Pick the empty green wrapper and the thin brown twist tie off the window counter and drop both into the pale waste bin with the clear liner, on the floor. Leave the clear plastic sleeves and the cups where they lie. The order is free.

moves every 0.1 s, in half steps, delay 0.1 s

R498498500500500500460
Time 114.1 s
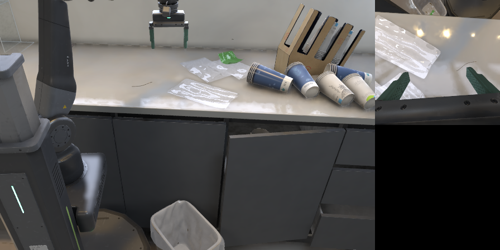C535 R484613536500600500400500493110e415543475

R489504502500504500460
R478512508500512500460
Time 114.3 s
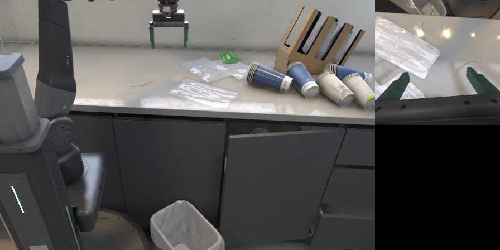C535 R484613536500600500400500493106e415543475

R465522514500522500460
R456530521500534500463
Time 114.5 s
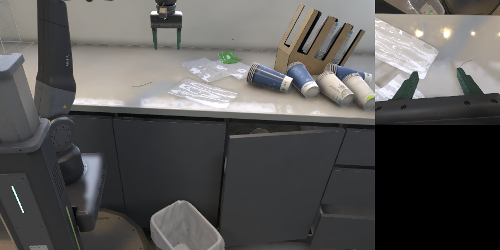C535 R481615538500600500400500499063e414543475

R449536524500544500500
R445540525500550500500
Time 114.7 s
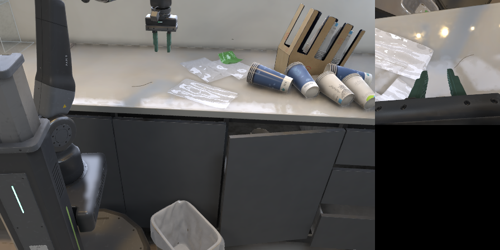C535 R476619540500600500401500514036e413542475

R447542523500554500500
R450544522502556500500
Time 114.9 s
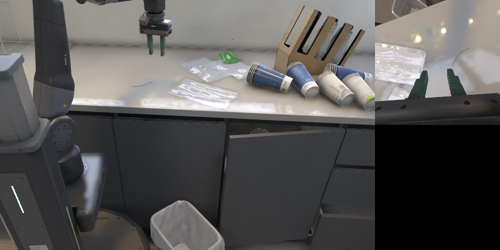C535 R470623543500600500406500533036e411542476

R453548522502556500500
R456552521500554500500
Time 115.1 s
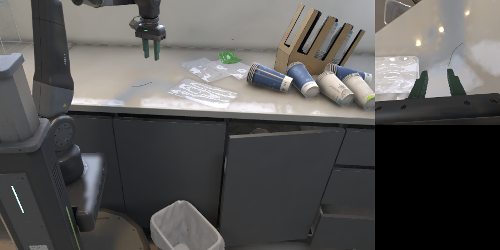C535 R465629546500600500415500553036e410542476

R458556519500552500500
R463560516500548500500
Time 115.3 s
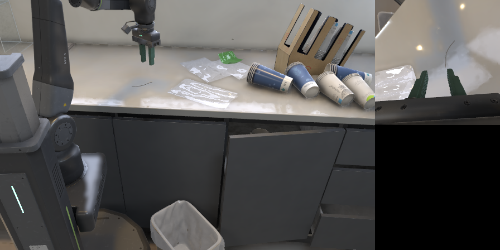C535 R460635548500600500428500569036e409543478

R472558511500536500500
R483552507502520500500
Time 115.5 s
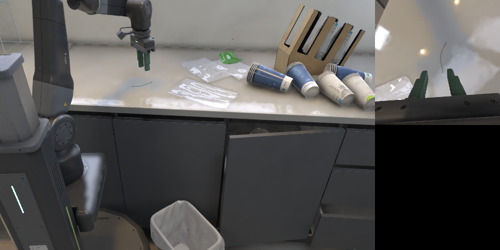C535 R456642550500600499440501580036e409543480

R489540502502508500500
R496526499
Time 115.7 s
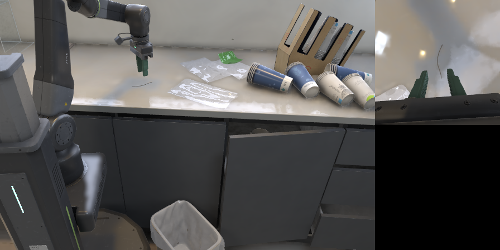C535 R455647550500600500445500584036e409544483

R498512500
hold
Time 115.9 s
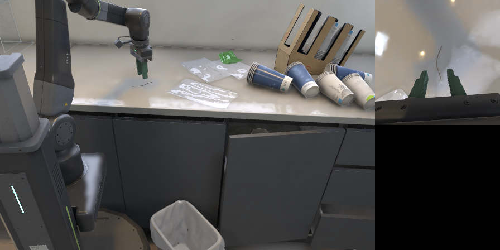C535 R454650551500600500446500584036e409545484

hold
hold
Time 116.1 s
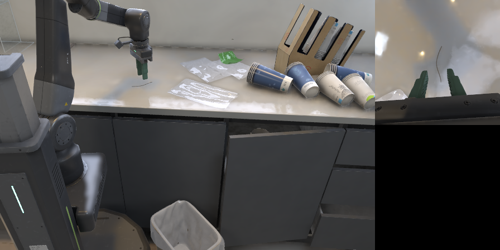C535 R454650551500600500445500584036e409545484

hold
hold
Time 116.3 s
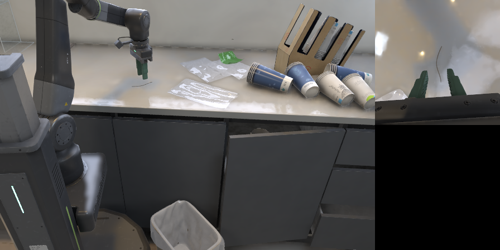C535 R454650551500600500445500584036e409545484

R498496498
hold
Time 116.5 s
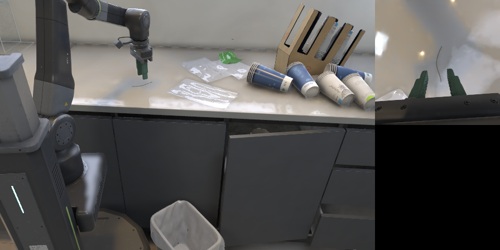C535 R454650551500600500445500584036e409545484

R498498498
hold
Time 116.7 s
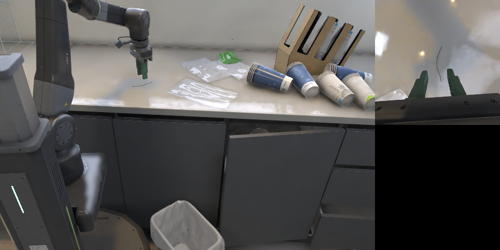C535 R454650550500600500445500584036e409545484

hold
R498510498
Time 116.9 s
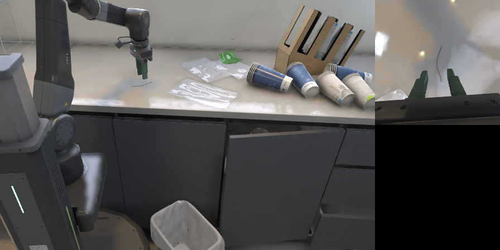C535 R454650550500600500445500584036e409545484

R498522498
R500530498
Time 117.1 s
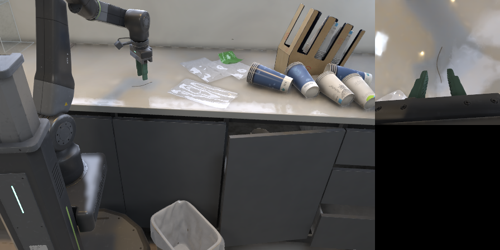C535 R454651550500600500445500584036e410545484

R500532498
R498530498
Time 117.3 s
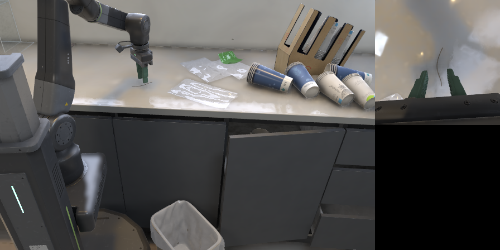C535 R454655550500600500445500584036e410545486

R498524498
R498518498
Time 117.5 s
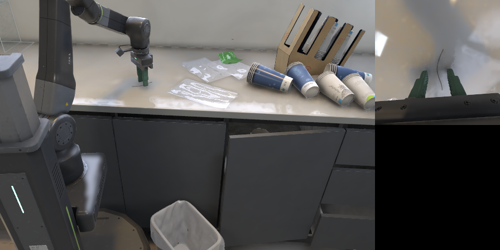C535 R454658550500600500445500584036e411546488

R498510498
R498504498
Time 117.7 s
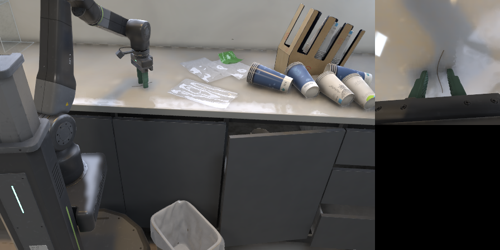C535 R454660550500600500445500584036e411547489

hold
hold
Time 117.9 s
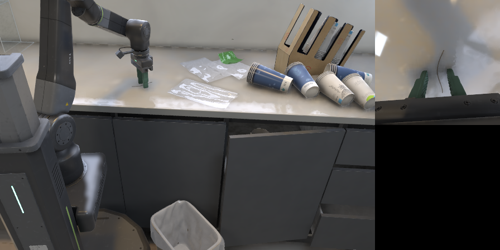C535 R454660550500600500445500584036e411547489

R498504498500500500464
hold
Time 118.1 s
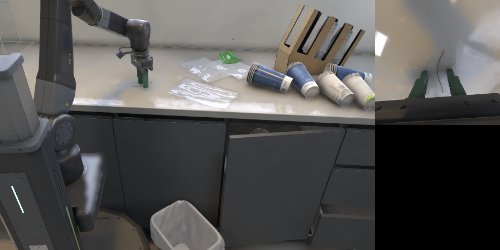C535 R454660550500600500445500584036e411547489

hold
hold
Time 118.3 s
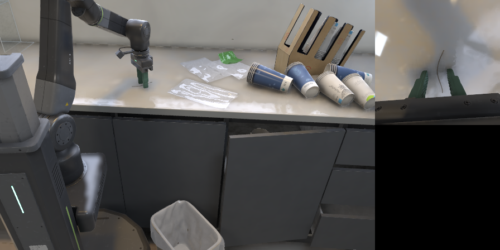C535 R454660550500600500445500584036e411547489

hold
hold
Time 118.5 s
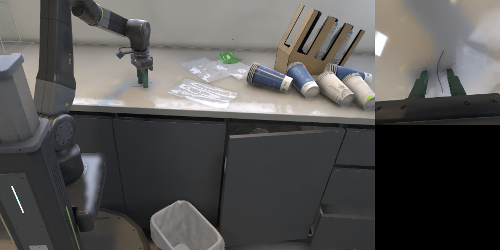C535 R454660550500600500445500584036e411547489

hold
hold
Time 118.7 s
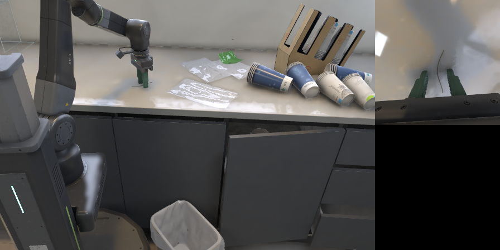C535 R454660550500600500445500584030e411547489

hold
hold
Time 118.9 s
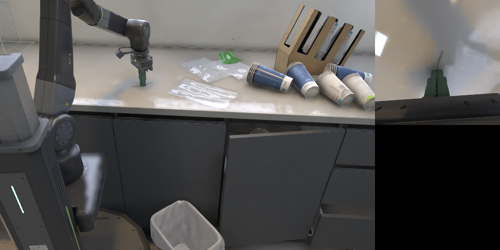C535 R454660550500600500445500584000e411547489

R500496498
R500480498
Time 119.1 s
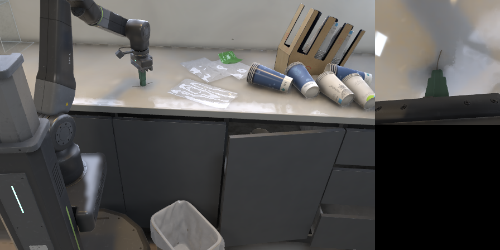C535 R454660550500600500445500584000e411547489

R501458494
R504440487
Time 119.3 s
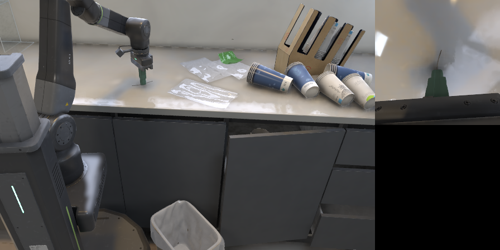C535 R454657550500600500445500584000e411546488

R509440481
R509458481
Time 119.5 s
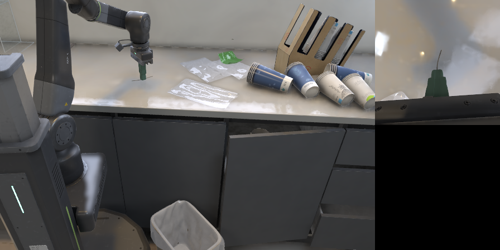C535 R455650548500600500445500584000e410545484

R504478487
R501490494
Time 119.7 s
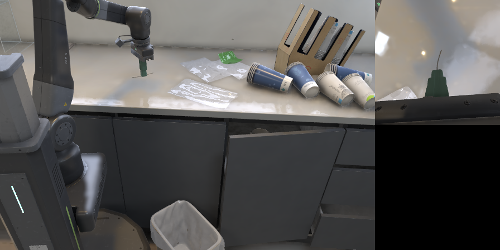C535 R456647546500600500445500584000e409543481

hold
hold
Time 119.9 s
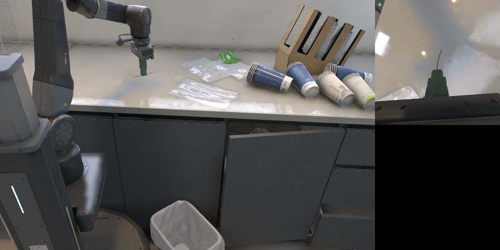C535 R456646546500600500445500584000e409543480

hold
R507498483
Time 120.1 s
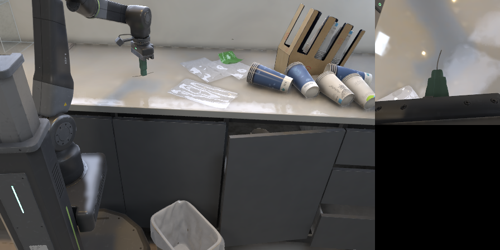C535 R456646546500600500445500584000e409543480

R518496467
R527496448502500498500
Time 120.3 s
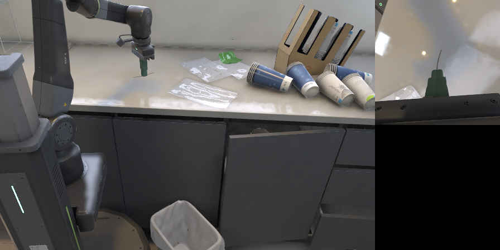C535 R458646544500600500445500584000e409543479

R534498431504500499500
R541498416504500499500
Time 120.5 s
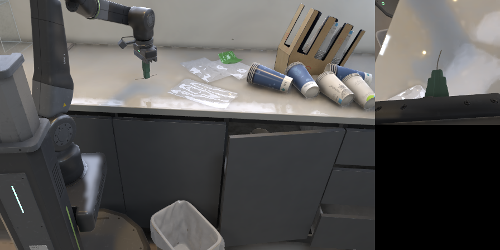C535 R461646538500600501445499584000e409542476

R548500409504500499500
R549504405506500499500
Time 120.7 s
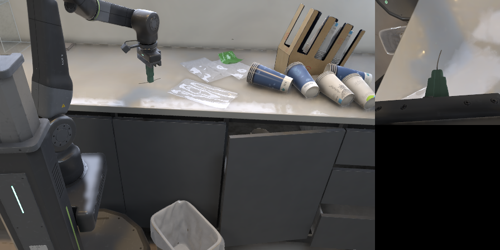C535 R466645528501600503445498584000e409541471

R549508405506500499500
R549514407506500499500
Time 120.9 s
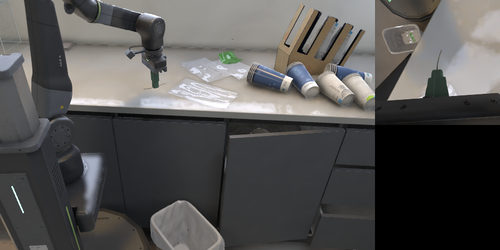C535 R472646517500600506445495584000e409540466

R548520409506500499500
R546528409504502499500
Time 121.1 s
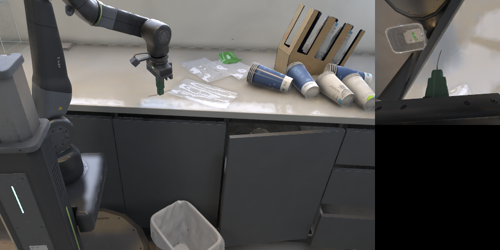C535 R478648507500600509445493583000e410540463

R546536411504500499500
R545546416506500499500
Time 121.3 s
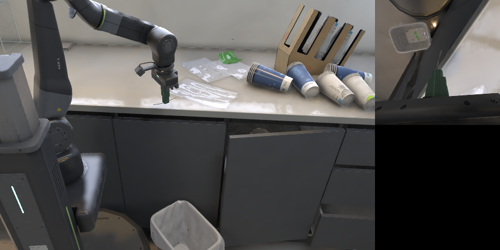C535 R483652497501599511446491584000e412540461

R542554420506500499500
R539564426506500499500
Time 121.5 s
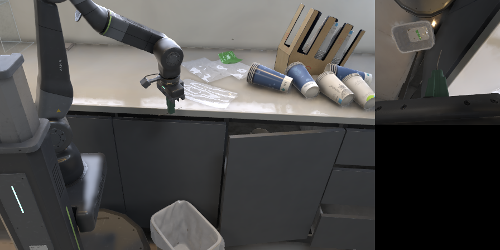C535 R488657488501599514446488583000e416540461

R536572433506500499500
R531582440506500499500
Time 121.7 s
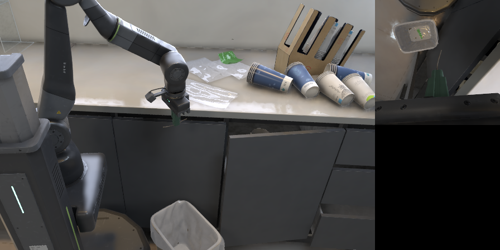C535 R493665480501599517445486583000e423542461

R527588448506500499500
R522592457507500497500
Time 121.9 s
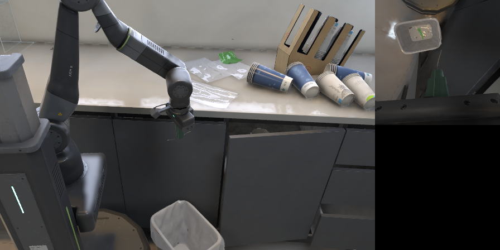C535 R496674474501598520445484582000e432545461

R518596465505500497500
R513600472504500499500
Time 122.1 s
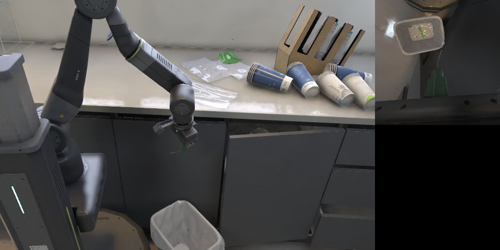C535 R499685469501597522445482582000e443549460

R510604479506502499500
R509604485
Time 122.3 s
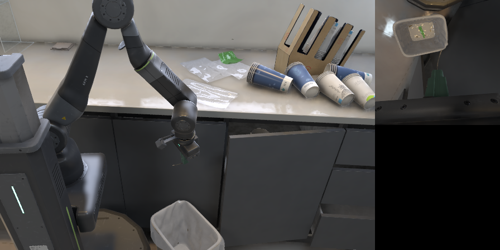C535 R500696466501597524445480581000e453555460

R506604491504500499500
R501606496
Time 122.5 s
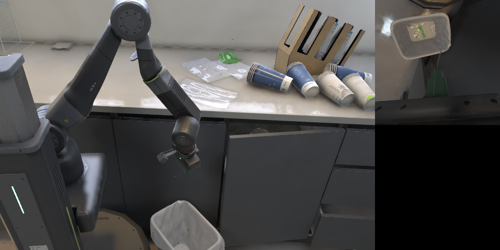C535 R501708465502597526446479581000e464563459

R500606498502500500500
R498606500
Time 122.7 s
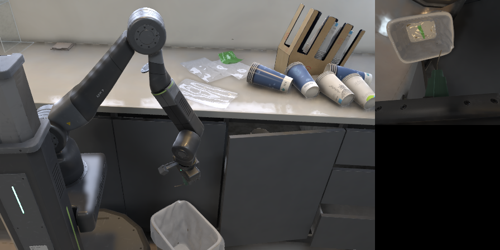C535 R501720464502596527445478581000e473572459

R500606500
R500606500
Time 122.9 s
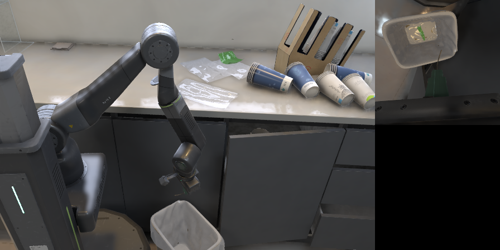C535 R501733464501596528445477581000e481582459

R498606500
R498606500
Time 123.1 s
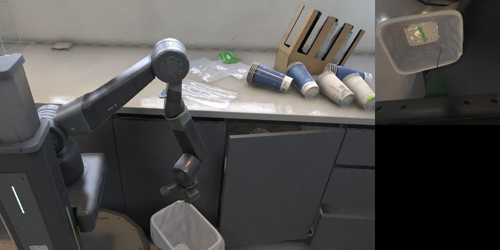C535 R501745464501596528446477581000e488593459

R500606502
R500598502500500498500
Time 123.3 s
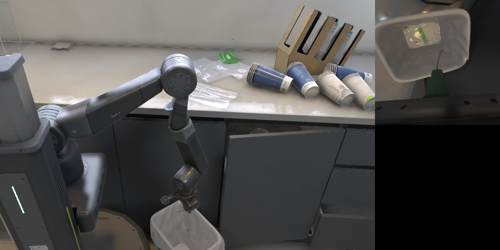C535 R501757464501596528446478581000e494604459

R498586500
R498568500
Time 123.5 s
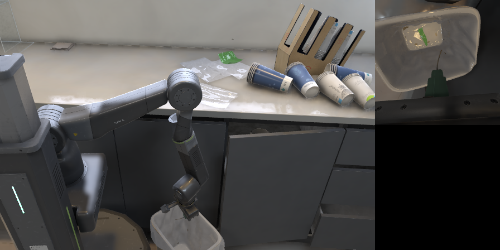C535 R501768465502596528445478581000e498615459

R500554500
R500536500
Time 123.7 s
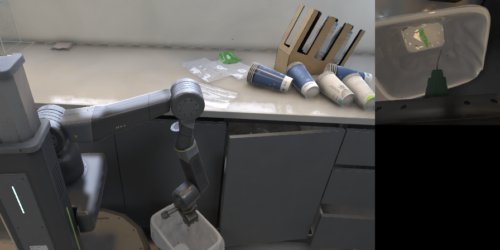C535 R501775465502596528445478581000e500623458

R498522500
R500508500
